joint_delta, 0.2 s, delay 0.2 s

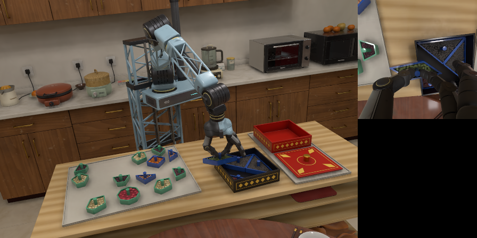R joints 31 48 27 81 -16 63 -65, 788 -158 131, -11 12 -99, 45 89 6, 8, tips 0 -18 175, 30 94 176, 0 14 178, -30 94 177. Torso joints 483. Base. Camera 1674 -870 782, -79 47 -39, 54 84 -9

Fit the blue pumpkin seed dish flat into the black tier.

R420572503356494562559492t500509497i500500500m500488495r500500500
